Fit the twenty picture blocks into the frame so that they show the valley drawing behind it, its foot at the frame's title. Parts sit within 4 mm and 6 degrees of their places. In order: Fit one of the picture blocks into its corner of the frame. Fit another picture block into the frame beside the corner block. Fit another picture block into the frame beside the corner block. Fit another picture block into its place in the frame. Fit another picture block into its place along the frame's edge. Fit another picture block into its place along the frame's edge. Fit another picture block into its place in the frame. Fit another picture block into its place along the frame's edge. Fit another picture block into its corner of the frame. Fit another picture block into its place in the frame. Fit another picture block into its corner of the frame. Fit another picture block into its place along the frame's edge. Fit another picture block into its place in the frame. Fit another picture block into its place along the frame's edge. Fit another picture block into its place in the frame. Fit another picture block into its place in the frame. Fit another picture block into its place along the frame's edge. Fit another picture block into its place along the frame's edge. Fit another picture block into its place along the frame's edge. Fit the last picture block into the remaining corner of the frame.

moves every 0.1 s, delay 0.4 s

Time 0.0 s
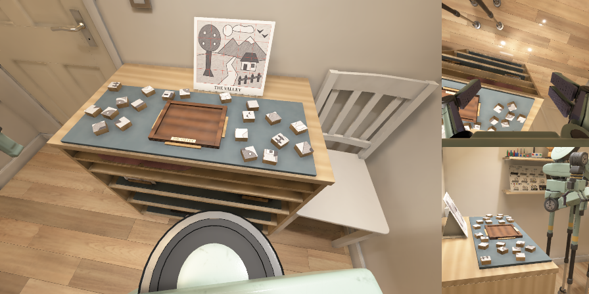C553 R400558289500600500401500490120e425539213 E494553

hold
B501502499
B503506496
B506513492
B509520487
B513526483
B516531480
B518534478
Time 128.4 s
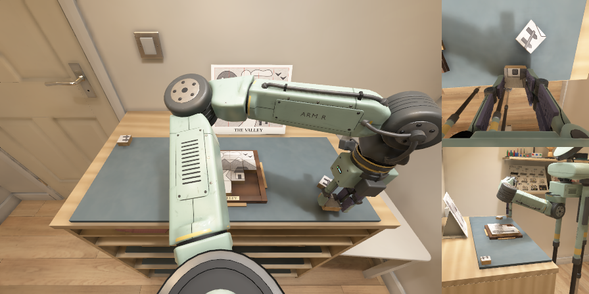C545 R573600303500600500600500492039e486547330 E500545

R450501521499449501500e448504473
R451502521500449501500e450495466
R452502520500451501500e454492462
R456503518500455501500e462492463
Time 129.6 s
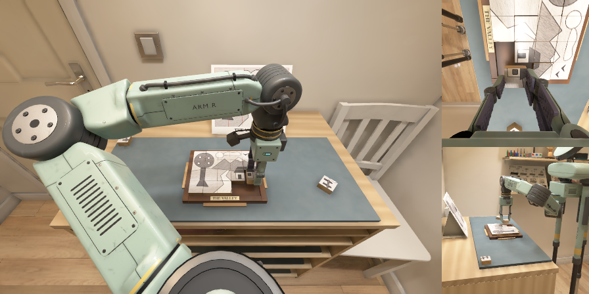C545 R526597322500600500500500600039e438545301 E500545

R500511500
R499511500
R498508500
R498507500
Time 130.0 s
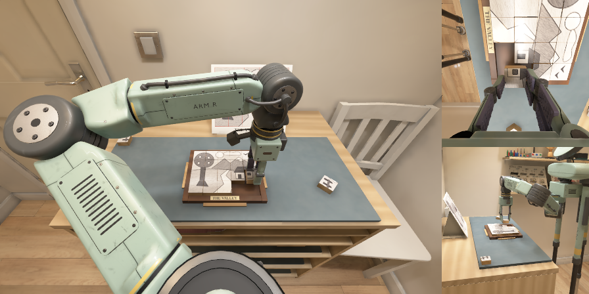C545 R526596322500600500500500600039e439544302 E500545

R499507500
R500507500
R501506500500500500510
R501504500500500500507
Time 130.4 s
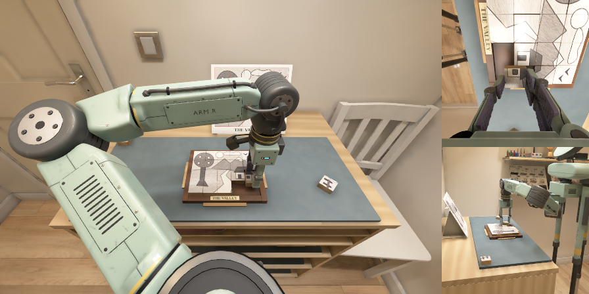C545 R526601322500600500500500600039e438547302 E500545

hold
hold
R499499500502500500500
R499496499508500500500
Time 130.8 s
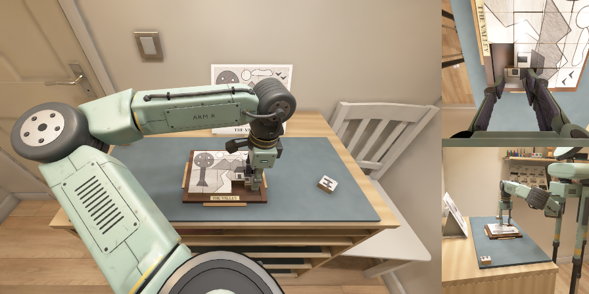C545 R525603322500600500500500600039e438548302 E500545

R500493498514500500500e495487488
R500494502512500500500e497489490
R500498508e499496497
R499500513e500501501
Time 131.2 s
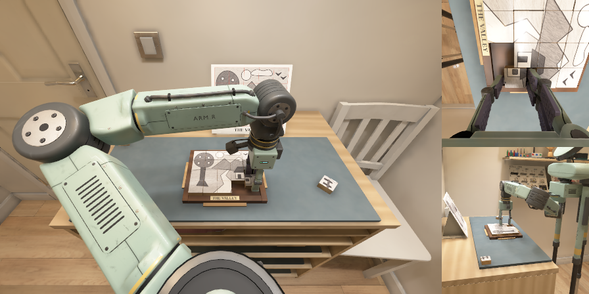C545 R526604322500600501500499600046e438548302 E500545

R500500512
R500500508
hold
hold
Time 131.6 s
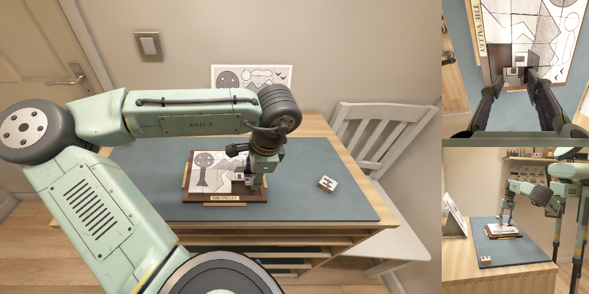C544 R525602323500599515500485599046e437545299 E500545

hold
hold
R500495497
R501490494
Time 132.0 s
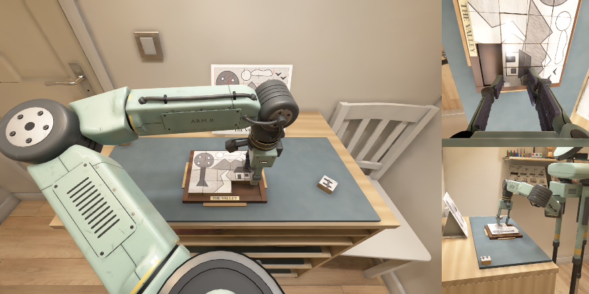C545 R525602327500599514500486599046e437545300 E500545

R508489495500503500500
R517491497499507500500
R533495498497514500500e526512534
R547498497496520500500e540515545
R556500497495523501500e549507544
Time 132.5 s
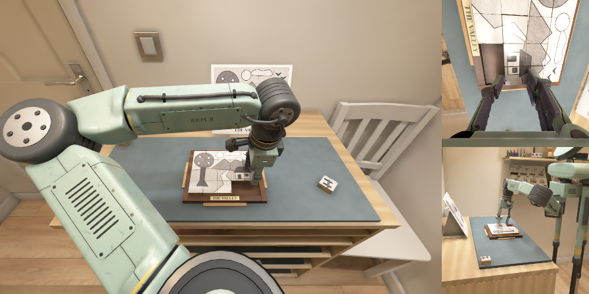C545 R525600326500599515500485599046e437544300 E500545

R558500497496524501500
R559501496496525501500
R558502496496524501500e559503528
R557503497497524502500e560502523
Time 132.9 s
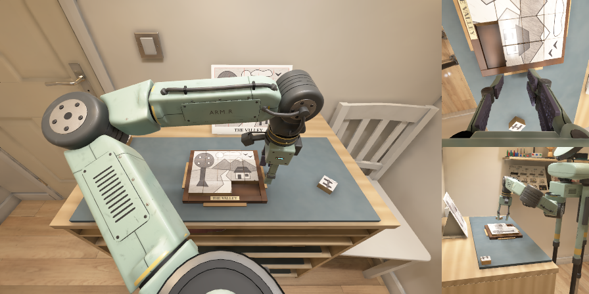C545 R538598324502599511518489598046e447547311 E500545

R553503497497522502500e557503517
R540503498498516501500
R525502499499510500500
R511501500500505500500
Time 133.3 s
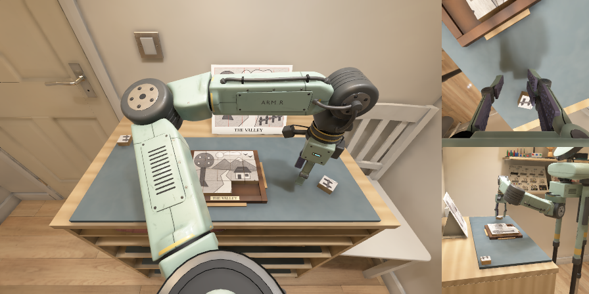C545 R562598323502600504550496586046e471548326 E500545

hold
hold
R499500500500500499500
R500501500
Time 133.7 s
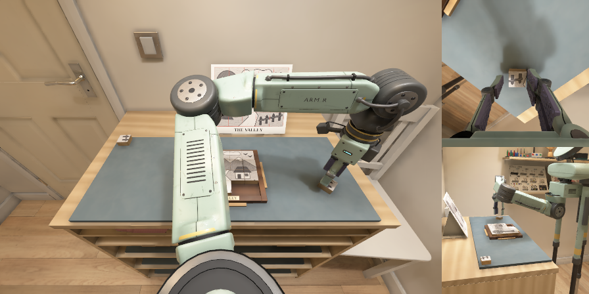C545 R579599322500600500570500571046e490549331 E500545

R500506500
R500512500
R499516500
R499516500500500500485
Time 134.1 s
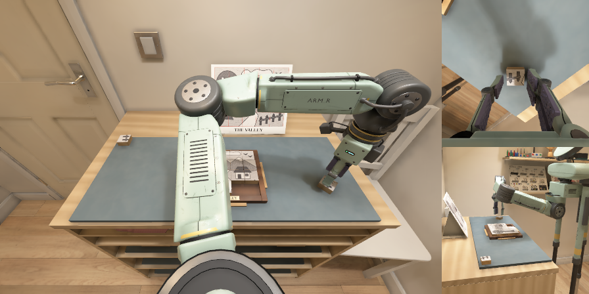C545 R580599322499600500571500570046e491549331 E500545

R500510500e499502501
hold
R500500500
hold
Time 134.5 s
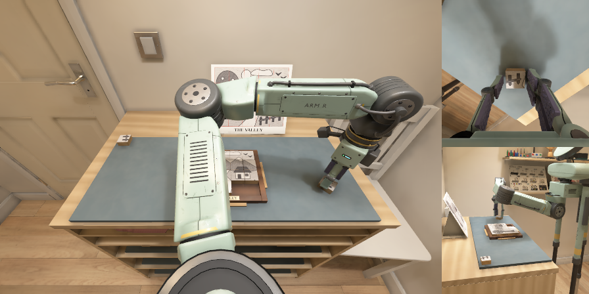C545 R580602322500600500571500570046e491552332 E500545

hold
R500498500
R500487500
R499476500500499500500
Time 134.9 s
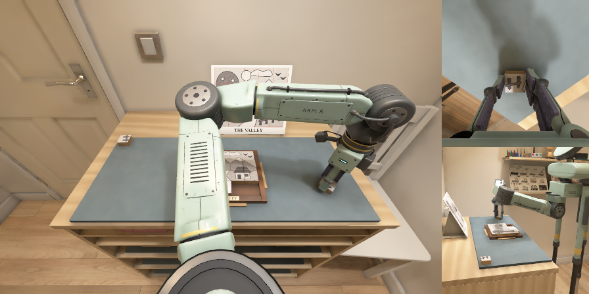C545 R580606322500600500571500570040e490553332 E500545

R494474499500493500500
R487479498500485500500e487484492
R475487497500472500500e473481488
R464494496500461500500
